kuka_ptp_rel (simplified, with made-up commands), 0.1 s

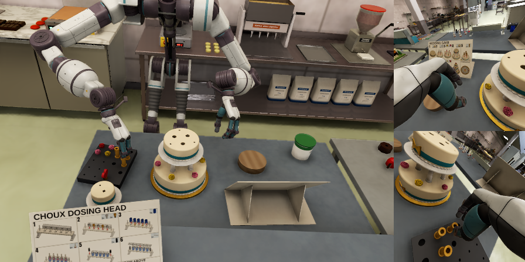R joints 83 48 -84 104 52 -45 27, 706 -113 123, 0 1 -100, 79 61 0, 28, tips 22 34 153, 30 82 155, 6 83 155. L joints 19 37 -3 131 14 -85 70, 593 329 191, 24 -26 -94, -76 -65 -1, 37, tips 22 -29 154, 30 -87 155, 6 -87 154. Torso joints 494. Base. Camera 1684 204 1021, -79 1 -61, -5 100 8

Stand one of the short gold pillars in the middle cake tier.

R: PTP_REL {A1 -0.55, A2 -0.40, A3 -0.73, A4 -0.94, A5 -0.72, A6 1.10, A7 0.19}
R: GRIP(28.1)
L: PTP_REL {A1 -0.08, A2 -0.02, A3 -0.03, A4 -0.13, A5 -0.01, A6 0.12, A7 -0.02}
L: GRIP(37.2)
